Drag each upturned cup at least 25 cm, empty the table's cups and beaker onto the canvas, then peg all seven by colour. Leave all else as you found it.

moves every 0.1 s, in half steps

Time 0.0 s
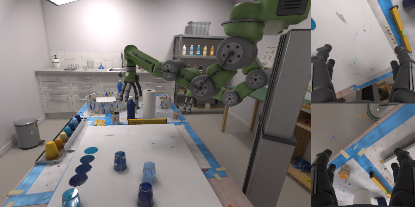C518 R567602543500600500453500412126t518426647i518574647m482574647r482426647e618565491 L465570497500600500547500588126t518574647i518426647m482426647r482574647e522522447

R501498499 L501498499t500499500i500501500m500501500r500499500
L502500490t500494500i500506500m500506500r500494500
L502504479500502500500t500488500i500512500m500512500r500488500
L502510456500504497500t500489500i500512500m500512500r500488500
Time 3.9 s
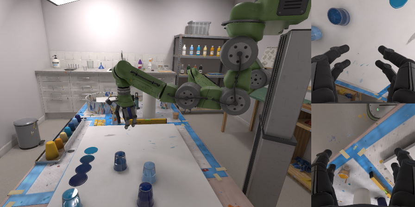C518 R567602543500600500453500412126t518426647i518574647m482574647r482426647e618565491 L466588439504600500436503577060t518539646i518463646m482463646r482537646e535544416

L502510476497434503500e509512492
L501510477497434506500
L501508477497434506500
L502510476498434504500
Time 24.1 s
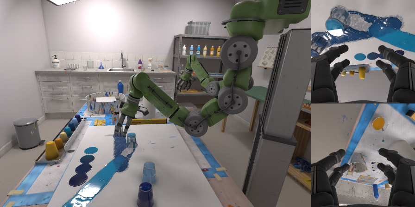C518 R559576596483595528419502442067t518457647i518540647m482540647r482460647e602557521 L461593435466594499498499400061t519539646i518461647m482461647r482539647e545573413

R487454585514522512500t500511498i500479496m500479496r500521496 L450444404500492506500
R490464562512516510500t500501500i500499500m500499500r500501500 L450444404500492506500
R493476539507510507500t500502500i500505501m500505501r500495501 L453444404500492506500
R497488517504506504500 L453444401498492507500
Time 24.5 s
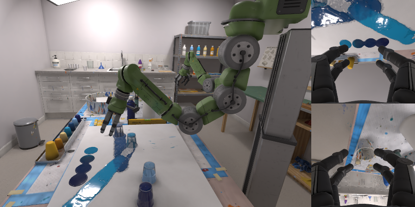C518 R556569610480591536412500453056t518461646i518534646m482534646r482466646e598554530 L450582415463593498504499400061t518539646i518461647m482461647r482539647e537568408

L453444404500492506500
Ri500502500m500502500r500498500 L453446407500492506500
L458450416500494506500
L469462436500496506500
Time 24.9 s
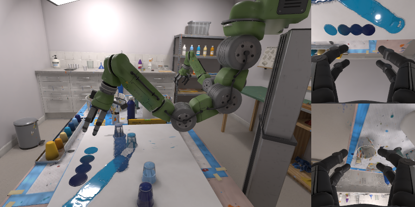C518 R556568611480591537411500454061t518461646i518538647m482538647r482462647e598554531 L440571396460591496509500400061t518539646i518461647m482461647r482539647e527561401

L481474460
L492488480500498503500
hold
hold
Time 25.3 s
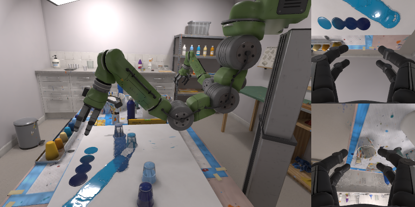C518 R556568611480591537411500453061t518461646i518539647m482539647r482462647e598554531 L437568390458591496510500400061t518539646i518461647m482461647r482539647e524559399

L503498500
hold
hold
R503498497
